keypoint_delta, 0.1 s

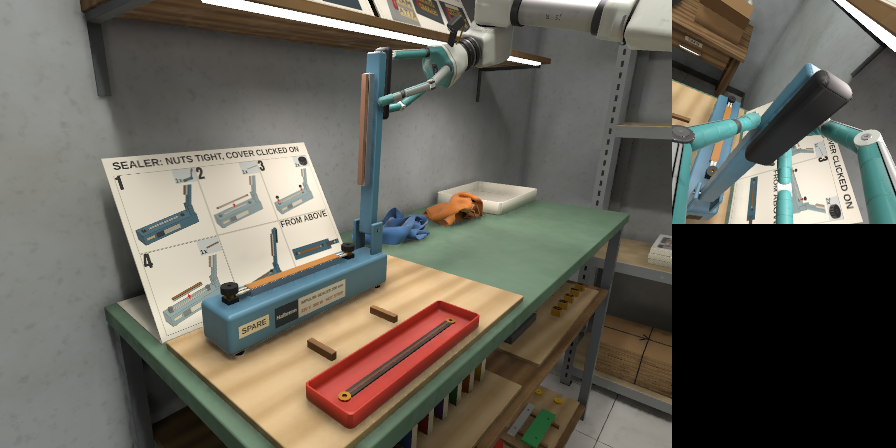R 67 -15 757, -83 37 -42, -49 -12 86, 30, tips 0 -34 203, 14 7 201, -12 8 200. Camera 342, 0 28 96, 100 0 0

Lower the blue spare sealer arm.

R458480454508543532522542505t500513498i493487496m509487495
